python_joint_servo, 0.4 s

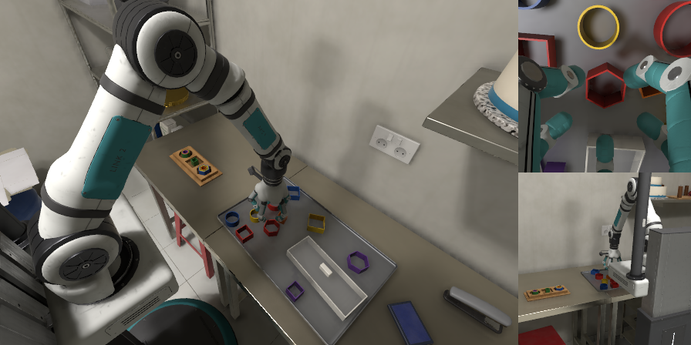R joints 1 33 115 1 32 51, 530 -8 906, -1 1 -100, 60 -80 -1, 64, tips 0 -40 147, 38 -13 146, 23 32 146, -23 33 146, -38 -13 147. Torso joints 737. Base. Camera 140 -377 1595, 49 54 -69, 76 -65 3
arm.servo_j([0.023, 0.569, 2.014, 0.012, 0.563, 0.894])
arm.gripper.move(0.064)
arm.move_thumb(0.000, -0.040, 0.147)
arm.move_index(0.038, -0.013, 0.146)
arm.move_middle(0.023, 0.032, 0.146)
arm.move_ring(-0.023, 0.033, 0.146)
arm.move_little(-0.038, -0.013, 0.147)
torso.move(0.737)
base.move(0.000, 0.000, 0.000)

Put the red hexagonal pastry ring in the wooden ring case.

arm.servo_j([0.058, 0.666, 1.993, -0.004, 0.481, 1.046])
arm.move_middle(0.024, 0.033, 0.146)
arm.move_little(-0.038, -0.012, 0.147)
